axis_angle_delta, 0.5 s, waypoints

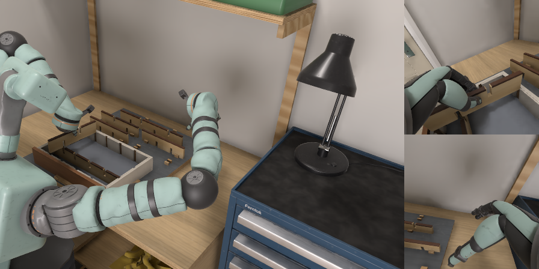R 670 -228 213, 13 53 -84, 97 -26 -2, 81, tips 13 -10 103, 18 89 104, 3 90 105. L 447 158 118, 47 8 -88, 5 -100 -6, 3, tips 12 -31 104, 18 -46 105, 3 -47 105. Base. Camera -238 -817 839, 72 46 -52, 58 -81 8

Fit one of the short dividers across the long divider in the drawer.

right position: 0.0 0.0 0.0; thumb: 0.0 0.0 0.0; index: 0.0 0.0 0.0; middle: 0.0 0.0 0.0
left position: 0.0 0.0 -1.0; rotation: -0.16 -0.99 0.02 1.4; gripper: 0.0; thumb: 0.2 -1.3 -0.4; index: -0.1 0.8 -0.3; middle: 0.0 0.5 -0.3
base: 0.0 0.0 0.0
